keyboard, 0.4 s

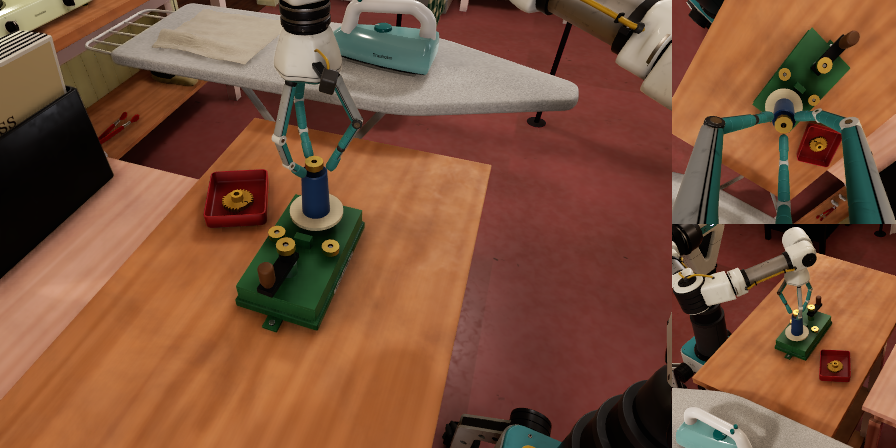R -37 428 567, 0 100 0, -98 0 18, 37, tips 0 -25 199, 21 12 199, -22 12 199. Camera 598, -1 70 71, 100 1 0

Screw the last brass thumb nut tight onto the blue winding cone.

> w1 q17 x1
